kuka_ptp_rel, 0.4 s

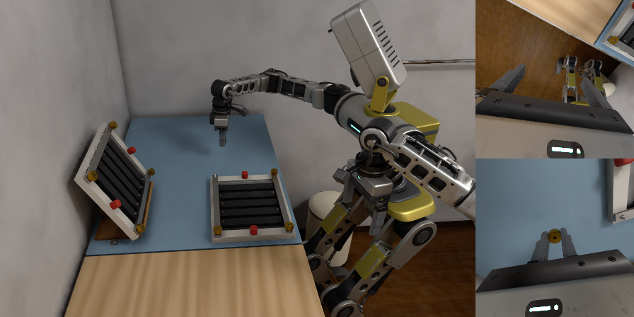R joints 82 67 -72 99 -92 101 -126, 436 -357 89, 0 0 -100, 38 92 0, 23. L joints 125 75 -91 124 117 -112 50, 300 299 222, 0 0 -100, -7 -100 0, 110. Torso joints 326. Base. Camera 805 870 818, -28 -80 -53, -94 33 0

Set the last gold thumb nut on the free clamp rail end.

R: PTP_REL {A1 1.62, A2 -18.57, A3 -1.52, A4 -8.97, A5 -2.90, A6 1.02, A7 -17.38}
R: GRIP(0.5)
